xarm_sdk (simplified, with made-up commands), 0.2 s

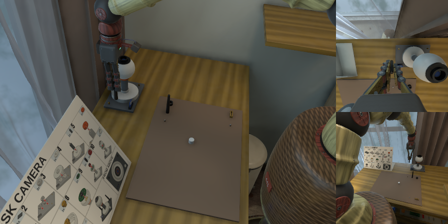R 716 -292 148, -1 0 -100, -13 -99 0, 8. Camera 541 537 829, -2 -72 -69, -100 -4 6
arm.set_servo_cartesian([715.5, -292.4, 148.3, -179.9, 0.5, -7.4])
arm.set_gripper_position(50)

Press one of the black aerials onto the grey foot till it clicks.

arm.set_servo_cartesian([746.3, -325.2, 138.0, -179.9, -0.2, 3.3])
arm.set_gripper_position(0)
